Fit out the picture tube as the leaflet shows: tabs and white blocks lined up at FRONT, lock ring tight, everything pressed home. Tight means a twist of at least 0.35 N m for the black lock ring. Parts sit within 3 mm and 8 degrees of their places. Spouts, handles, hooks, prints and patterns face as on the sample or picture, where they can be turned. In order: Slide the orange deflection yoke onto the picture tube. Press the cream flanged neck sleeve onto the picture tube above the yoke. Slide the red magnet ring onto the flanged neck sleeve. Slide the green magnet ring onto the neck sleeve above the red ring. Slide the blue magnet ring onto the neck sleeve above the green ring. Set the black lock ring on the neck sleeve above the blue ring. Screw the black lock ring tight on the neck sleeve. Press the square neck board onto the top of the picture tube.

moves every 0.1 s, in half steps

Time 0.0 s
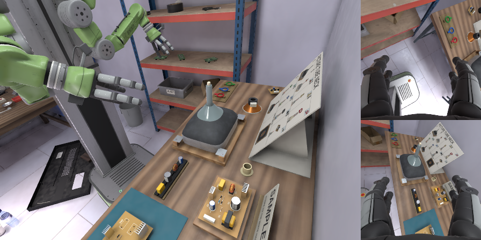C536 R457553365573559535562465429126t518426647i518574647m482574647r482426647e368552397 L467579539546588490546467417126t518574647i518426647m482426647r482574647e396550487

R499498502 L499500502t500499500i500501500m500501500r500499500
R491498496499502502500t500506500i500494500m500494500r500506500 L507496500502502497500t500494500i500506500m500506500r500494500
R477498487497504508500t500512500i500489500m500489500r500511500 L522488497508506493500t500488500i500512500m500512500r500488500
R455498476495508514500i500489500m500489500r500511500 L547474491515514486500t500489500i500512500m500512500r500488500
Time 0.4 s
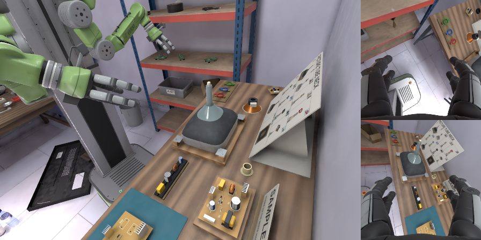C536 R454553363572562532561466429115t518435647i518565647m482565647r482435647e368551396 L471577539549587493542469415114t518565647i518435647m482435647r482565647e396550487

R435498463491514518500t500509499i500489499m500489499r500511499 L575458484524520478500t500491500i500511500m500511500r500489500
R422498454489518522500t500506500i500489500m500489500r500511500 L588450477529524475500t500494500i500511500m500511500r500489500
R416498449486518525500t500505500i500489500m500489500r500511500 L586448470530526477500t500495500i500511500m500511500r500489500
R416500449488518526500t500506500i500488500m500488500r500512500 L581448456527528481500t500495500i500511500m500511500r500489500
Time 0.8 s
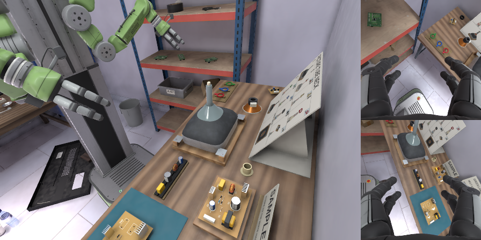C536 R437554352564575518557470424094t518443647i518553647m482553647r482447647e364550396 L490566533561579500521484404093t518557647i518448647m482448647r482552647e396553494

R424502452487520523500t500507500i500489500m500489500r500511500 L576448442526532482500t500493500i500511500m500511500r500489500
R427502454487520520500t500508500i500489500m500489500r500511500 L570448435524532485500t500492500i500504500m500504500r500496500e527512533
R428502456487518520500t500508500i500488500m500488500r500512500 L559452432521530489500t500492500i500504500m500504500r500496500e535508529
R427504457488518519500t500508500i500488500m500488500r500512500e482488504 L552454424519530492500t500492500i500503500m500503500r500498500e542504524
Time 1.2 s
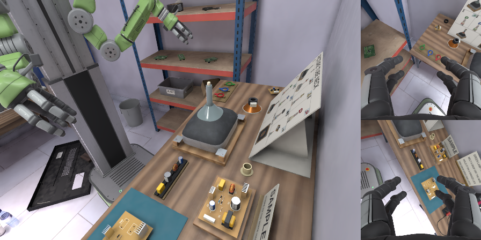C536 R421554342553585502550471419071t518452647i518539647m482539647r482461647e360548395 L504556518568573499498500400077t518548647i518455647m482455647r482545647e401555501

R424504455485520519500t500509500i500494500m500494500r500506500 L550452415519532495500t500494500i500516499m500516499r500484499
R424506455484520518500t500509500i500495500m500495500r500505500 L545454408518534496500t500501500i500502500m500502500r500498500
R425504456485520516500t500510500i500496500m500496500r500504500 L539456406518534496500t500499500
R424506455485520516500t500503500i500493499m500493499r500507499 L531458406517532498500
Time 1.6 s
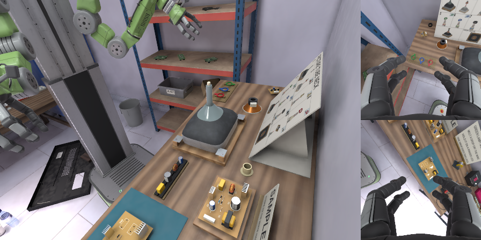C536 R405556331542590486541467415053t518464647i518533647m482533647r482467647e356547396 L514546498569572493474515405069t518545647i518459647m482459647r482541647e413554503

R418508450482522517500t500515497i500475493m500475493r500525493 L524462405517532501500
R419510451481522515500t500504500i500499500m500499500r500501500 L517466402516534502500
R427510454482522514500t500510498i500491498m500491498r500509498 L512466398515534504500
R430510457482520514500t500497501i500512503m500512503r500488503 L507470402516534505500
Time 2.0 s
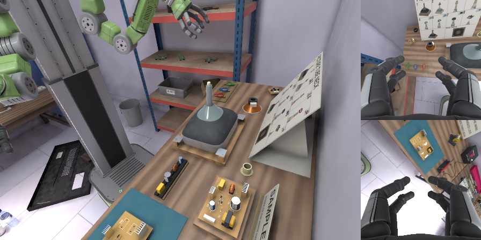C536 R388558320528591468531460414034t518472645i518522645m482522645r482478645e352551396 L518539476564575486451526417069t518544647i518458647m482458647r482542647e424548499

R431510458482518511500 L502474408516532505500
R430512460482520511500i500509502m500509502r500491502 L495480414515532506500
R427516457479522511500e494514505 L491482413515532506500e538474463
R435516463481518508500i500502500m500502500r500498500 L487484408517534508500
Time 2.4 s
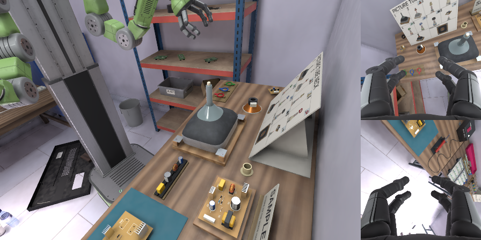C536 R372562310515587453522451416046t518469646i518531647m482531647r482470647e349555397 L516535456557580481432533435069t518544647i518458647m482458647r482542647e433542492

R454514475485512506500 L482486398518538509500
R474508485492508504500 L478490400518540509500
R491504496496504502500 L476496409517538511500
R499500502 L473500414517538511500
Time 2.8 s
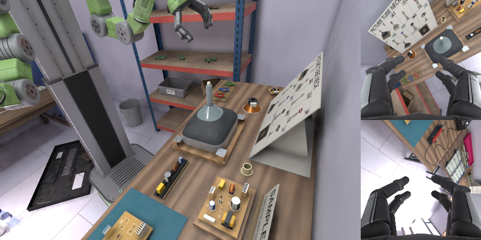C536 R367564307511585448520447418047t518469646i518531647m482531647r482469647e348557399 L511534434545587479414535462069t518544647i518458647m482458647r482542647e438534482

L468504413519540512500
Re501502498 L461510413520544513500e507456458
Re501504498 L457516415520544513500e503456457
Re501504498 L450524414522548514500e501458456
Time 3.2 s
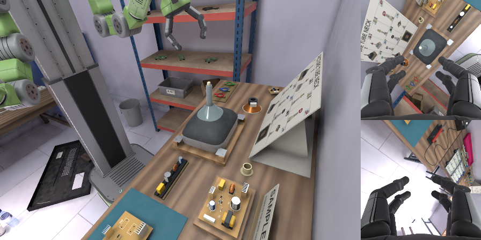C536 R367563307511584448520446418047t518469646i518531647m482531647r482469647e348558399 L503537415529594482404529497069t518544647i518458647m482458647r482542647e440524472

Re500502500 L445534410524554515500e503460450
Re501502498 L441540415522556517500e500462450
L440546427522554517500
L439552438519554517500
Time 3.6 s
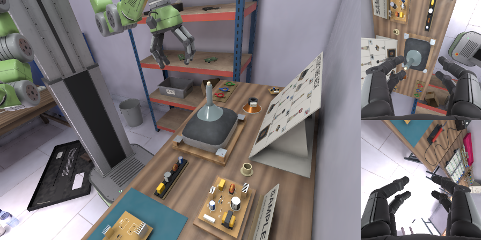C536 R367564307511585448520447418047t518469646i518531647m482531647r482469647e348558399 L489547397512599492409514540069t518544647i518458647m482458647r482542647e440516461

L438560446517554518500
L446556459514544515500
L463540477510530510500
L480520490505518506500
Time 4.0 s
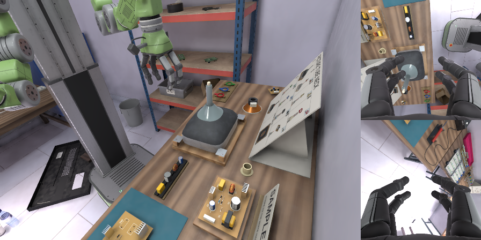C536 R367563307511585448520447418047t518469646i518531647m482531647r482469647e348558399 L479558389501600500424500566069t518544647i518458647m482458647r482542647e439516453

L493506500
hold
hold
hold
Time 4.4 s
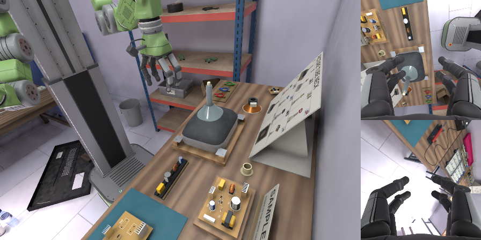C536 R367563307511585448520447418047t518469646i518531647m482531647r482469647e348558399 L479558389500600500425500567069t518544647i518458647m482458647r482542647e439516452

hold
hold
R499496504 L499498504
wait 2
L499498504
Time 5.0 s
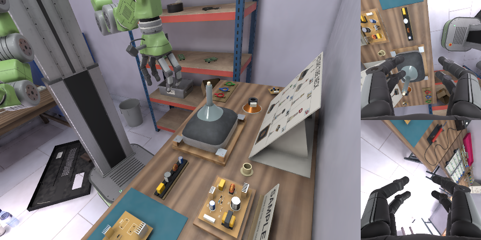C536 R367563307511585448520447418047t518469646i518531647m482531647r482469647e348558399 L479558389500600500425500567069t518544647i518458647m482458647r482542647e439516453

B502501503
B509503511
B518507521
B527511531
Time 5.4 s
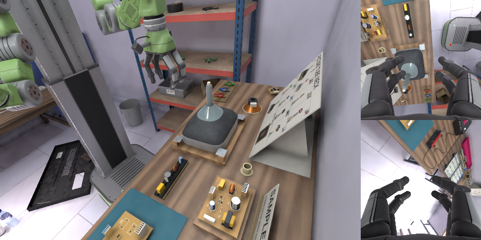C536 R375563306513584448522446418047t518469646i518531647m482531647r482469647e354558397 L484557392501600500423500564069t518544647i518458647m482458647r482542647e444516453

B534514541
B540517549
B545520554
B548521558
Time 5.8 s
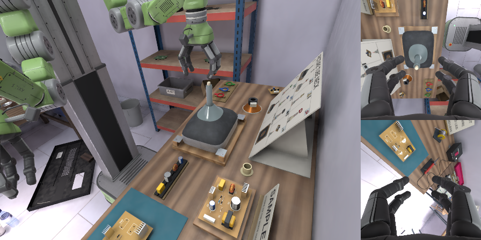C536 R418563304520585451534447422047t518469646i518531647m482531647r482469647e383558392 L514558404500600501415500553069t518544647i518458647m482458647r482542647e464516460

B550522561
B549522561
B548521559
B545519555
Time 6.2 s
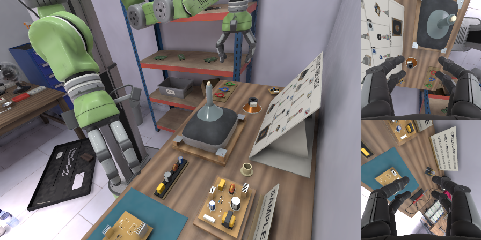C536 R471563311528585455547447430047t518469646i518531647m482531647r482469647e421558391 L547558427500600500407500536069t518544647i518458647m482458647r482542647e488516473

B541518550
B535515543
B527511534
B520508524
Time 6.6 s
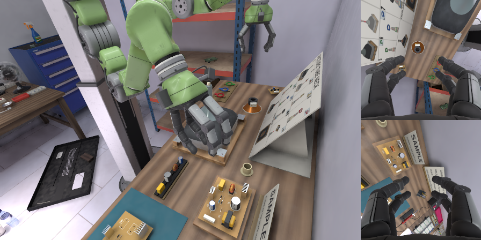C536 R509563323534585459556447437047t518469646i518531647m482531647r482469647e448558395 L569558447499600500403499524069t518544647i518458647m482458647r482542647e503516485

B511505513
hold
hold
hold
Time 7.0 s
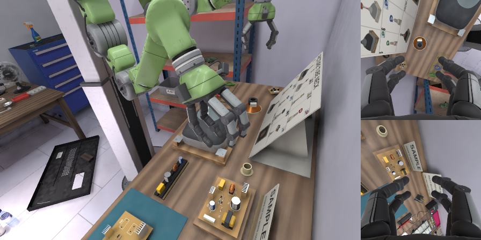C536 R515563325535585459557447438047t518469646i518531647m482531647r482469647e453558396 L572558451500600500402500522069t518544647i518458647m482458647r482542647e506516487

hold
R505500504
hold
hold
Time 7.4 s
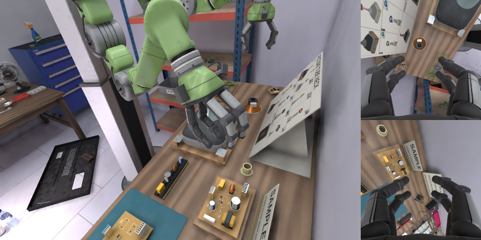C536 R515563325535585460557447438047t518469646i518531647m482531647r482469647e453558396 L572558451500600500402500522069t518544647i518458647m482458647r482542647e507516487

hold
hold
hold
L499512502
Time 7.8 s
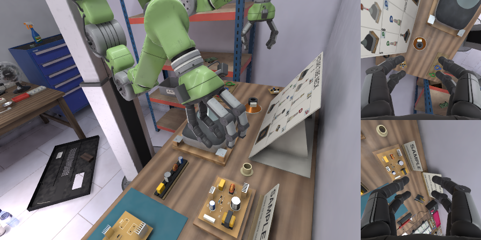C536 R515563325535585460557447438047t518469646i518531647m482531647r482469647e453558396 L572558451500600500402500522069t518544647i518458647m482458647r482542647e506516487

L503530500
L503550500
L500562500
L497572500
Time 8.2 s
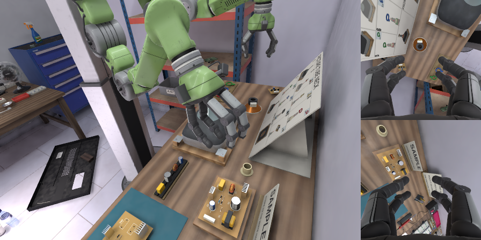C536 R515563325535585460557447438047t518469646i518531647m482531647r482469647e453558396 L572568450499600500402499522069t518544647i518458647m482458647r482542647e506522487

L498574499
L500578500
L499580502
L499586502
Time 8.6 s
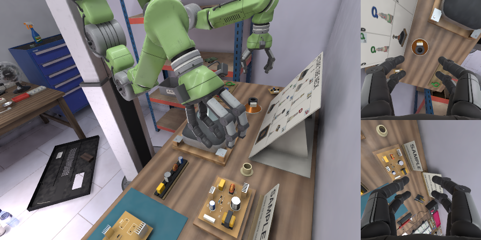C536 R515563325535585460557447438047t518469646i518531647m482531647r482469647e453558396 L572585450499600501402499522069t518543647i518458647m482458647r482542647e506530487

L502588501
L500590503
L498586503
Re501498498 L497564500e501524498
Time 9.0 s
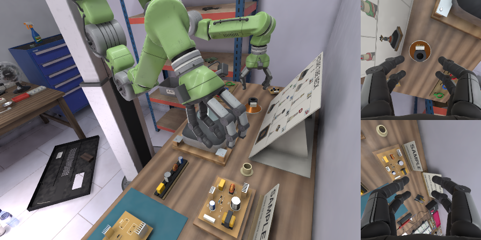C536 R515563325535585460557447438047t518469646i518531647m482531647r482469647e453558396 L573605450499600501402499522069t518543647i518458647m482458647r482542647e506536487

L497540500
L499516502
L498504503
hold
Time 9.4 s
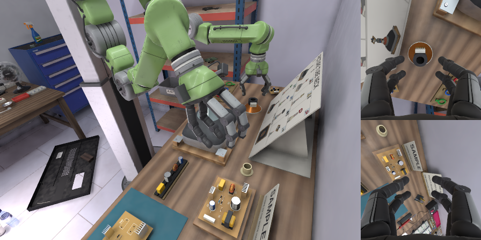C536 R515563325535585460557447438047t518469646i518531647m482531647r482469647e453558396 L573610450500600500402500522069t518543647i518458647m482458647r482542647e506538487

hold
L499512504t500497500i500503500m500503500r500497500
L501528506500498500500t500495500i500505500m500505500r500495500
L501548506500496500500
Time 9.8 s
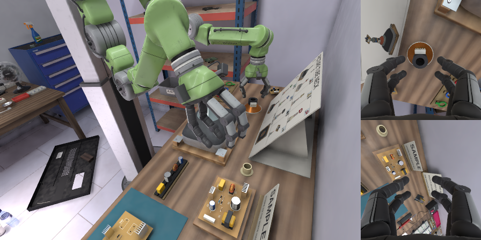C536 R515563325535585460557447438047t518469646i518531647m482531647r482469647e453558396 L573615450500600500402500521063t518540647i518461647m482461647r482539647e506538487

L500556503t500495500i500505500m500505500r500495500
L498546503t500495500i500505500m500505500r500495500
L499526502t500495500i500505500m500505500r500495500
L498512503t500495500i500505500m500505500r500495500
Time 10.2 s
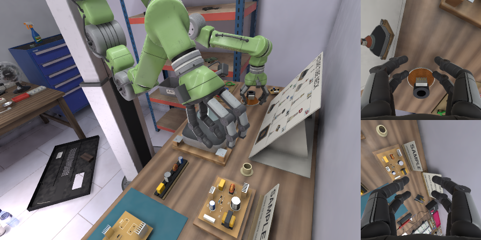C536 R515563325535585460557447438047t518469646i518531647m482531647r482469647e453558396 L573624450500600501402499520052t518535647i518466647m482466647r482534647e508538486

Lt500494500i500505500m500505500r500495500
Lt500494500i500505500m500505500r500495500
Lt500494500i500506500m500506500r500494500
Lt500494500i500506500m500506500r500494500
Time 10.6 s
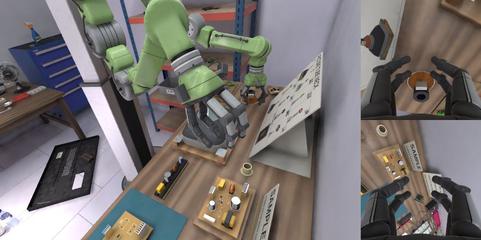C536 R515563325535585460557447438047t518469646i518531647m482531647r482469647e453558396 L573624450500600500402500520039t518527647i518472647m482472647r482528647e508539486

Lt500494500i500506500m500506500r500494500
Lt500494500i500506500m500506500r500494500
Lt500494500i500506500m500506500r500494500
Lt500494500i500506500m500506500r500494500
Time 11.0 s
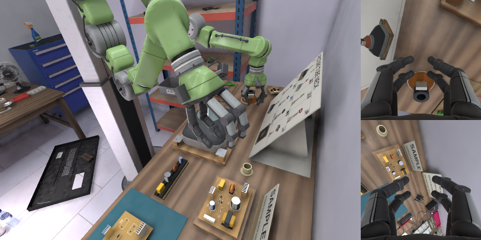C536 R515563325535585460557447438047t518469646i518531647m482531647r482469647e453558396 L573624450500600500402500520025t518520647i518479647m482479647r482521647e508539486

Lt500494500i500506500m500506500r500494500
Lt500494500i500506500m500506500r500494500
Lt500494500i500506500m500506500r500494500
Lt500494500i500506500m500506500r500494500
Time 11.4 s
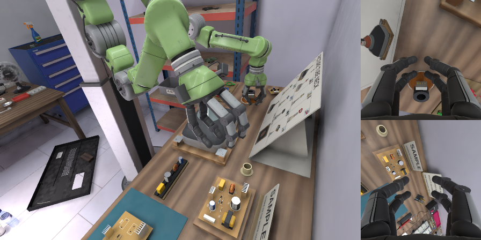C536 R515563325535585460557447438047t518469646i518531647m482531647r482469647e453558396 L573624450500600500402500520011t518513647i518485647m482485647r482515647e508539486

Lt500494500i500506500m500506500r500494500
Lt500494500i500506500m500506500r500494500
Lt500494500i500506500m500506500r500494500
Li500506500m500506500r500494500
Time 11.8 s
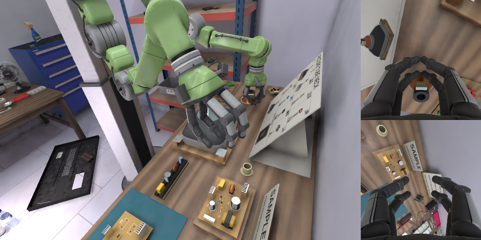C536 R515563325535585460557447438047t518469646i518531647m482531647r482469647e453558396 L573624450500600500402500520000t518506647i518491647m482492647r482508647e508539486

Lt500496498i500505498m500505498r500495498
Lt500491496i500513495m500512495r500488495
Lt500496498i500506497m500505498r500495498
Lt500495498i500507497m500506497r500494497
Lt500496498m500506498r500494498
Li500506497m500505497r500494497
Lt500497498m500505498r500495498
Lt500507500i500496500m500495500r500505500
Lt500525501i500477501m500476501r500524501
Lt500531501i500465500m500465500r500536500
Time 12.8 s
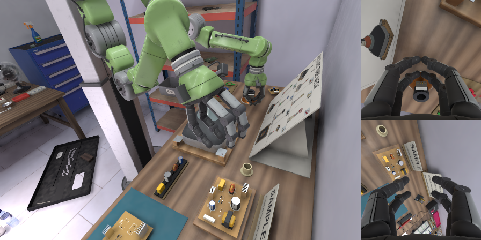C536 R515563325535585460557447438047t518469646i518531647m482531647r482469647e453558396 L573624450500600500402500520008t518513647i518488647m482489647r482511647e508539486

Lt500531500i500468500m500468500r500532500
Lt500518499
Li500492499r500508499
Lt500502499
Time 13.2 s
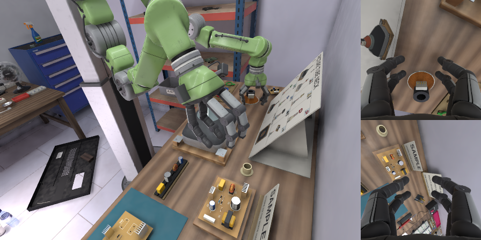C536 R515563325535585460557447438047t518469646i518531647m482531647r482469647e453558396 L573624450500600500402500520069t518543647i518458647m482458647r482542647e508539486

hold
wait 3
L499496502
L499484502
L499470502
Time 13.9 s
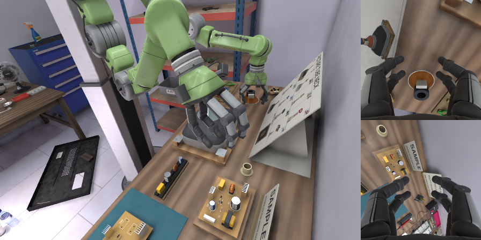C536 R515563325535585460557447438047t518469646i518531647m482531647r482469647e453558396 L573622450500600500402500520070t518543646i518457647m482457647r482543647e508539486

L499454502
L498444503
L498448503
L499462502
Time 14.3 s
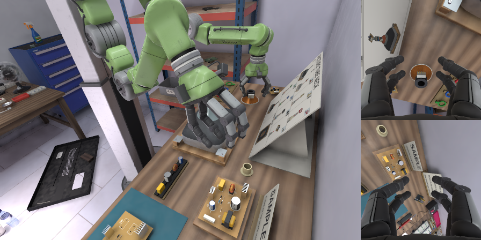C536 R515563325535585460557447438047t518469646i518531647m482531647r482469647e453558396 L573611450500600500402500520070t518543646i518457647m482457647r482543647e506538487

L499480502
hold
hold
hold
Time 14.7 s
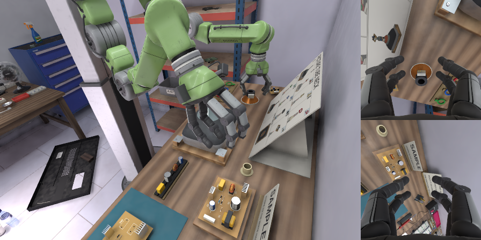C536 R515563325535585460557447438047t518469646i518531647m482531647r482469647e453558396 L573610450500600500402500520070t518543646i518457647m482457647r482543647e506538487

L499498514
L501498528
L504498548500498500500
L507496560
